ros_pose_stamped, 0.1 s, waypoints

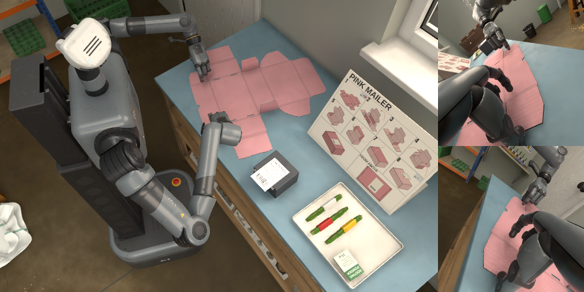R 385 39 17, 0 20 -98, -5 98 20, 43, tips 17 5 116, 27 84 117, 6 44 75, -13 40 67. L 381 336 17, 3 -19 -98, -17 97 -19, 42, tips 16 -5 116, 27 -84 117, 6 -44 75, -13 -40 67. Base. Camera 279 -788 1288, 6 51 -86, 97 -24 -7
right_pose: {position: {x: 0.3848, y: 0.0389, z: 0.0174}, orientation: {x: -0.023, y: 0.995, z: 0.099, w: 0.003}}
right_gripper: {position: 0.0430}
right_thumb: {thumb_x: 0.0175, thumb_y: 0.0046, thumb_z: 0.1160}
right_index: {index_x: 0.0272, index_y: 0.0844, index_z: 0.1167}
right_middle: {middle_x: 0.0056, middle_y: 0.0439, middle_z: 0.0748}
right_ring: {ring_x: -0.0131, ring_y: 0.0405, ring_z: 0.0666}
left_pose: {position: {x: 0.3810, y: 0.3359, z: 0.0171}, orientation: {x: -0.086, y: 0.992, z: -0.096, w: 0.009}}
left_gripper: {position: 0.0425}
left_thumb: {thumb_x: 0.0162, thumb_y: -0.0051, thumb_z: 0.1158}
left_index: {index_x: 0.0272, index_y: -0.0842, index_z: 0.1166}
left_middle: {middle_x: 0.0056, middle_y: -0.0439, middle_z: 0.0750}
left_ring: {ring_x: -0.0131, ring_y: -0.0401, ring_z: 0.0666}
base: {forward: 0.0000, left: 0.0000, turn_left: 0.000}

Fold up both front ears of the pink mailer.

right_pose: {position: {x: 0.3843, y: 0.0436, z: 0.0204}, orientation: {x: -0.017, y: 0.994, z: 0.110, w: 0.001}}
right_gripper: {position: 0.0282}
right_thumb: {thumb_x: 0.0174, thumb_y: 0.0098, thumb_z: 0.1150}
right_index: {index_x: 0.0270, index_y: 0.0836, index_z: 0.1176}
right_middle: {middle_x: 0.0056, middle_y: 0.0439, middle_z: 0.0749}
right_ring: {ring_x: -0.0132, ring_y: 0.0405, ring_z: 0.0672}
left_pose: {position: {x: 0.3815, y: 0.3312, z: 0.0191}, orientation: {x: -0.086, y: 0.990, z: -0.110, w: 0.008}}
left_gripper: {position: 0.0284}
left_thumb: {thumb_x: 0.0169, thumb_y: -0.0085, thumb_z: 0.1163}
left_index: {index_x: 0.0270, index_y: -0.0844, index_z: 0.1166}
left_middle: {middle_x: 0.0056, middle_y: -0.0440, middle_z: 0.0753}
left_ring: {ring_x: -0.0132, ring_y: -0.0404, ring_z: 0.0671}
base: {forward: 0.0003, left: 0.0000, turn_left: 0.000}
